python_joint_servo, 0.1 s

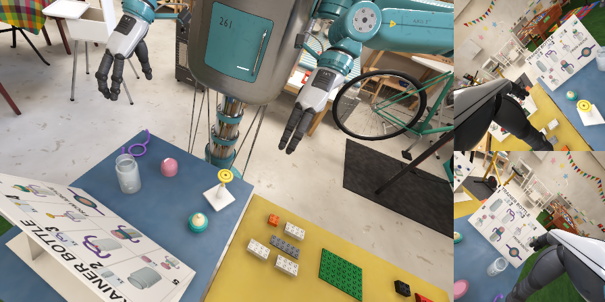R joints 104 34 -107 120 56 -75 93, 460 -107 330, 0 0 -100, 100 0 0, 96, tips 15 -12 123, 21 106 124, 4 106 125. L joints 113 74 -114 141 54 -70 74, 386 268 339, 0 0 -100, -100 0 0, 96, tips 15 12 123, 21 -106 124, 4 -106 125. Torso joints 441. Base. Camera 795 245 613, -69 -18 -71, -43 88 19
right.servo_j([1.820, 0.600, -1.860, 2.089, 0.970, -1.318, 1.622])
right.gripper.move(0.096)
right.move_thumb(0.015, -0.012, 0.123)
right.move_index(0.021, 0.106, 0.124)
right.move_middle(0.004, 0.106, 0.125)
left.servo_j([1.970, 1.293, -1.990, 2.458, 0.949, -1.219, 1.297])
left.gripper.move(0.096)
left.move_thumb(0.015, 0.012, 0.123)
left.move_index(0.021, -0.106, 0.124)
left.move_middle(0.004, -0.106, 0.125)
torso.move(0.441)
base.move(0.000, 0.000, 0.000)

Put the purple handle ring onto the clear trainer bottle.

right.servo_j([1.803, 0.627, -1.859, 2.093, 0.947, -1.284, 1.625])
right.gripper.move(0.092)
right.move_thumb(0.015, -0.005, 0.124)
right.move_index(0.021, 0.099, 0.125)
right.move_middle(0.004, 0.099, 0.125)
left.servo_j([1.970, 1.291, -1.989, 2.458, 0.949, -1.220, 1.298])
